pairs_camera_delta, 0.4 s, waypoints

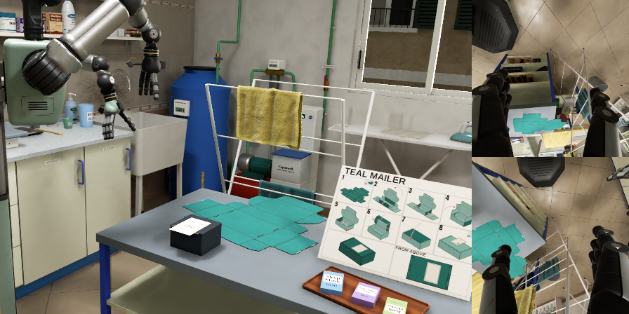R -341 -254 1883, -5 97 24, -43 -24 87, 126, tips 0 -75 145, 23 74 147, 0 74 147, -23 74 147. L -523 -115 2133, 26 95 16, 57 -28 77, 126, tips 0 76 145, 23 -74 147, 0 -74 147, -23 -74 147. Base. Camera 639, 5 -97 -25

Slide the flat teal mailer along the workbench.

R: position x=-1 y=-1 z=+0 rotation rx=+0.1 ry=+0.0 rz=+0.0 | L: position x=+6 y=-4 z=+1 rotation rx=+1.0 ry=-6.4 rz=-0.8 | base forward=+0 left=+0 turn_left=+0.0
